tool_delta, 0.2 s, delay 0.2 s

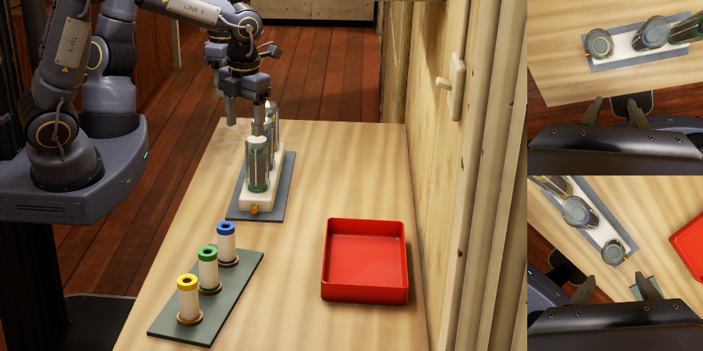R -48 625 1457, 0 100 0, 73 0 -69, 72. L -103 629 1694, 0 100 0, -38 0 -92, 46. Base. Camera 839, -1 46 89, 100 1 0

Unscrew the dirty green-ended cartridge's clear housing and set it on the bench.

R524499513501500554500 L500500500 B500500500
